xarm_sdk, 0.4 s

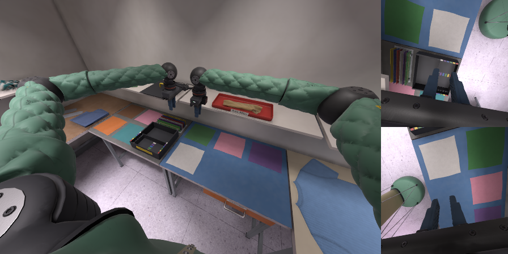R 709 248 1218, 0 0 -100, 100 -4 0, 22. L 714 418 1218, 0 0 -100, -100 3 0, 23. Base. Camera 144 42 1640, 69 31 -66, 41 -91 0
right.set_servo_cartesian([709.2, 247.8, 1218.5, 179.9, 0.1, 87.8])
right.set_gripper_position(169)
left.set_servo_cartesian([713.6, 418.2, 1218.3, -179.9, 0.2, -91.8])
left.set_gripper_position(178)
base.move(0.0, 0.0, 0.0)

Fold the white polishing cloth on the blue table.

right.set_servo_cartesian([708.6, 248.1, 1211.5, 179.9, 0.1, 87.8])
left.set_servo_cartesian([713.4, 418.8, 1211.0, -179.9, 0.1, -91.8])
